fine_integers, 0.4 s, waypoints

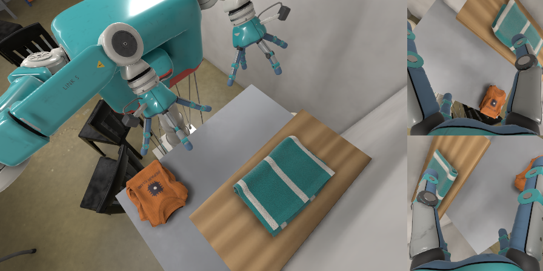R 406 -109 533, 58 1 -82, -81 13 -57, 126, tips 0 -73 124, 92 0 112, 0 73 123, -92 0 112. L 395 179 532, 58 2 -81, 81 -11 57, 126, tips 0 72 123, 96 0 108, 0 -72 123, -97 0 108. Base. Camera 619 -172 949, -36 22 -90, 64 77 -7
40558,-10859,53269,-17335,19652,-5389,12610,0,-7327,12351,9239,0,11189,0,7266,12306,-9221,0,11204,39496,17915,53165,19816,17890,6566,12610,0,7228,12289,9637,0,10810,0,-7249,12293,-9659,0,10825,0,0,0

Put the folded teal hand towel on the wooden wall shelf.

done
